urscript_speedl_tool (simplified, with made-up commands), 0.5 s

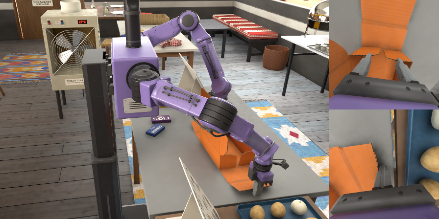R 378 827 923, 1 100 0, 25 0 -97, 0. L 280 747 1328, 2 100 1, 98 -2 21, 69. Base. Camera 842, 1 45 89, 100 -1 0

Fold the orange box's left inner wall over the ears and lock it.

right: speedl(in_tool([0.001, -0.054, -0.104, 0.45, 0.00, -0.01]), a=5)
right: rq_move(255)
left: speedl(in_tool([0.000, 0.000, 0.000, 0.00, 0.00, 0.00]), a=5)
left: rq_move(66)
set_base([0.000, 0.000, 0.000])
